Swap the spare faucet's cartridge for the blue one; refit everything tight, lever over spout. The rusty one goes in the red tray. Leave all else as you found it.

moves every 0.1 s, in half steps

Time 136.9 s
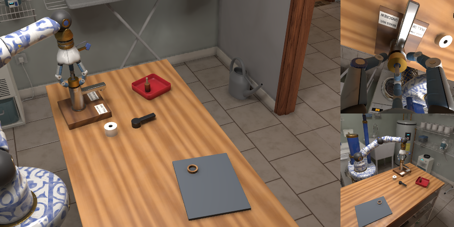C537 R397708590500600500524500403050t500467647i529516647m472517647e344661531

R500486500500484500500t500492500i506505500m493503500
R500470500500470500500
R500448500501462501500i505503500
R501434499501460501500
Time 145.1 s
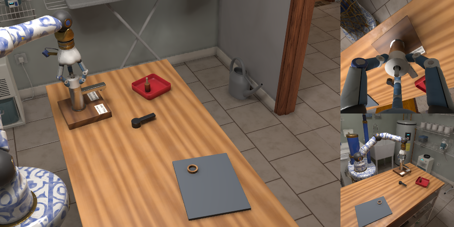C537 R398708591500600501562500579041t500471645i525514646m476515645e351648524

R500520500
R500526500
R500530500
R500530500
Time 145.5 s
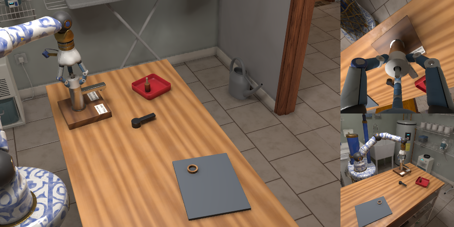C537 R397709590500600501562499578041t500472644i525515645m477516644e351647524

hold
Rt500531484i460477471m538476472
hold
R500528503
R500520503
R500510503
R500502503
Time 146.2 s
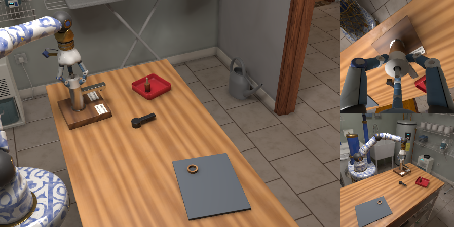C537 R397709591500600501562499579041t500471644i525514645m476515645e351648524

R500496500
R500496500
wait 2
Rt500517493i477487489m522487489
Rt500501500i499500500m501500500
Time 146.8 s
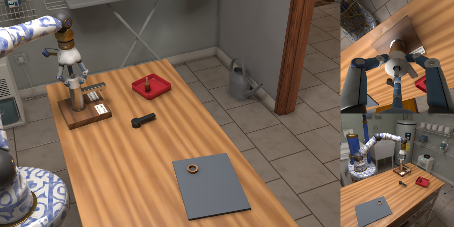C537 R397708591500600500562500579042t500471645i525514645m476515645e351648524

Rt500499500i501500500m500501500
Rt500499500i501500500m499501500
Rt500499500i501500500
Rt500499500i501501500m499500500
hold
Rt500499499m500500499
R500492500
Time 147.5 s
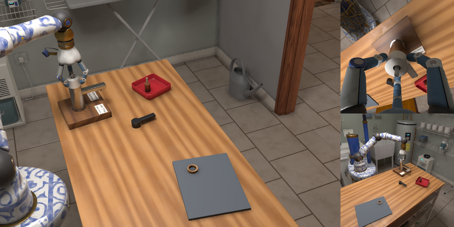C537 R397708591500600500562500579049t500467645i528516646m473516646e351648524

R500480500t500500499
R500460500t500502500
R500440500
R506434497t500496502i501500500m498500501
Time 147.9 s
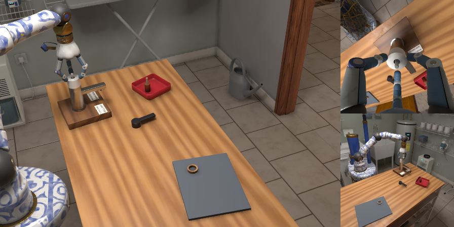C537 R397700591500600501562500578048t500468644i528516646m473516645e353646523

R517446494499504501500t500497502i502501501m497501502
R538470486499508501500
R561496478500510500500
R584512468500510500500
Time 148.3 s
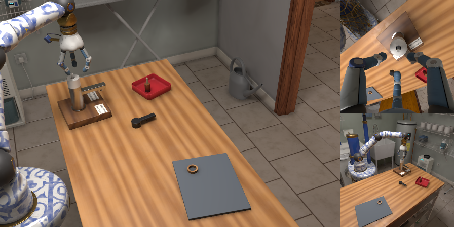C537 R405693588500600500565500576053t500465646i529517647m470517647e358645523

R599518463500510500500
R604522460500510500500
R606522459500508500500
R604522460500508500500
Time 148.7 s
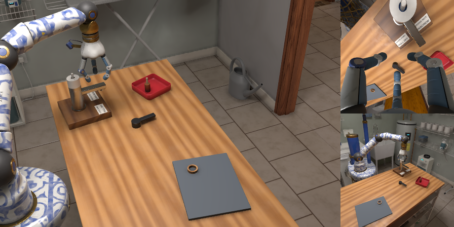C537 R426698580499600500570501571053t500465646i529517647m470517647e368646525

R606524461501510499500
R603532462500510497500
R597544462499510499500e564520504
R585562467500508500500e554524506
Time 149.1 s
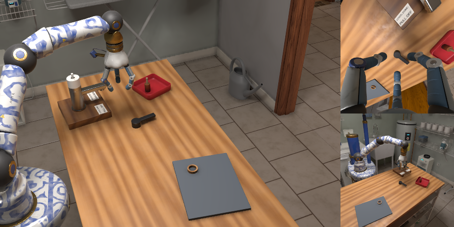C537 R447705572499600500575501566053t500465646i529517647m470517647e382650527

R570580472501508499500e539528511
R547594481500510497500
R526600489500510497500
R510590495500510500500
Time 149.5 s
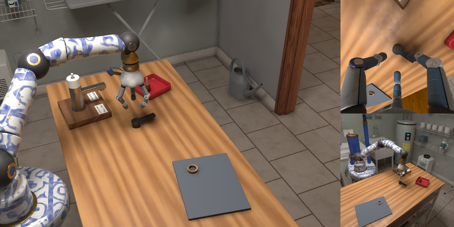C537 R458723568499600500579500561053t500465646i529517647m470518647e388657530

R503576497500508500500
R501556499501508499500
R500538500501510499500
R497522500
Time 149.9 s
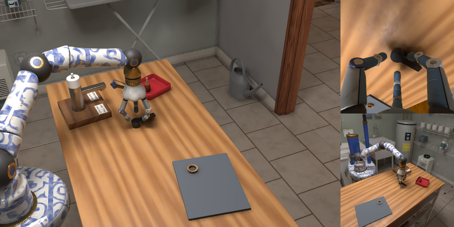C537 R459736568499600500583500556053t500465646i529517647m470517647e387661533

R500508500500504500500
hold
hold
hold
R499508501t500504500i497498500m504498500
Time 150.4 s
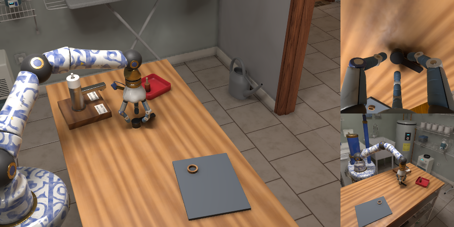C537 R459737568499600500584500554053t500465646i529517647m470517647e387662533

R497518503t500506499i492495498m508495498
R497526503t500501500i498499500m502499500
R500528500t500504499i495497498m505497498
R501524499t500500501i502501501m499501501
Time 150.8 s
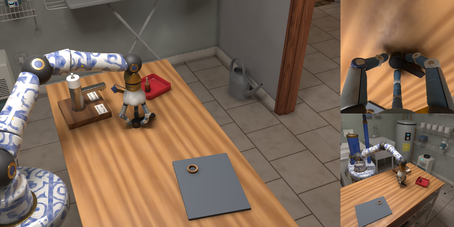C537 R458742569499600500584500554044t500469646i525515646m475515646e387664534

R499516499
R499508499m498501501
R500502500
R500500500499500499500
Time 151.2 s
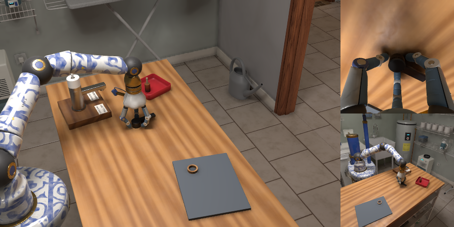C537 R458744568499600500584500554045t500469647i526515647m474515647e387665535

R500498500t500503500i497498500m503498500
Rt500506500i495497500m504497500
Rm504497500
Rt500506500i495497500m505497500
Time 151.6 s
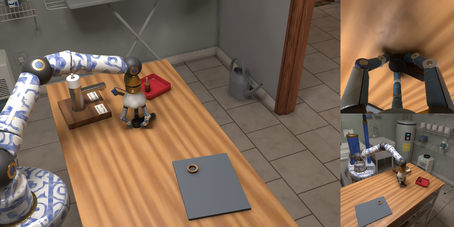C537 R458744569500600500584500554037t500474647i523513647m477513647e387665535

Rt500501500i498499500m505498500
Rt500509496i489494495m511494495
Rt500518492i478487488m521488488
Rt500525487i470483480m528483481
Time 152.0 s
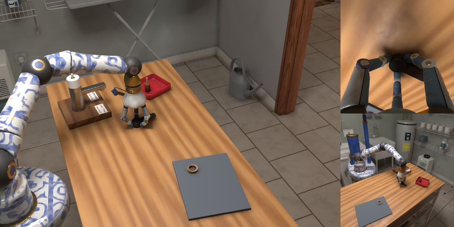C537 R458744569500600500584500554032t500476646i521512647m479512646e387665535

Rt500523488i471483481
Rm527485483
Ri473483483m528485483
Rt500522489
hold
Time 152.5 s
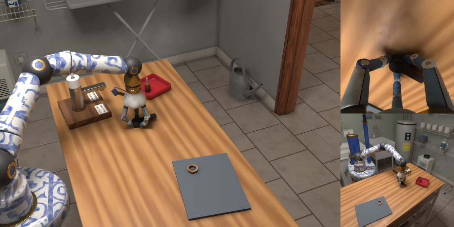C537 R458744569500600500584500554031t500477646i520513646m479511646e387665535

R500498500
R500488500
R500474500
R500450500
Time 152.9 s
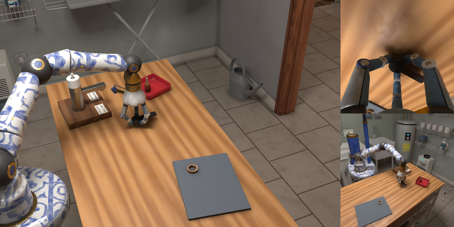C537 R458740569500600500584500554031t500477646i520513646m479511646e387664534

R497428500
R490410505
R482400508
R467400513500502500500
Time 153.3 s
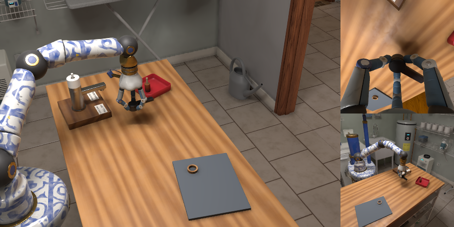C537 R456721569500600500584500554031t500477646i520513646m479511646e385658531

R454406518
R440416524500502500500i474482483m529486482
R432424527499502501500
R421436530499502501500
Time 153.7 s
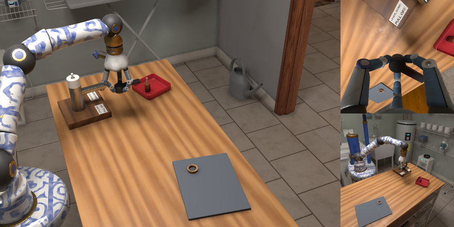C537 R443704574500600500585500553031t500477646i520512646m480512646e378651528

R415444531
R409452534500502500500
R408456535
R405468535500502500500
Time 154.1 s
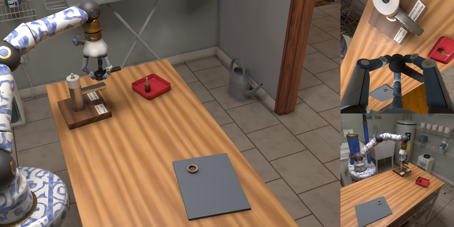C537 R424695581501600500586499551031t500477646i521512646m480512646e368647526

R404478537499502501500e457490491
R408488535499504501500e460496493
R418496530
R430502526501502501500
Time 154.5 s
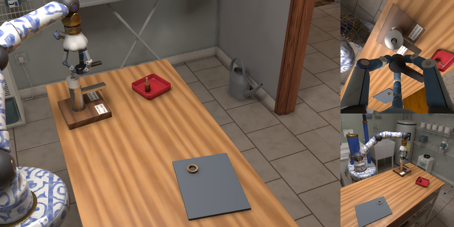C537 R405693588500600500587500550031t500477646i521512646m480512646e359646525

R444502519501502501500
R461502513
R475502510500502500500
R487500505
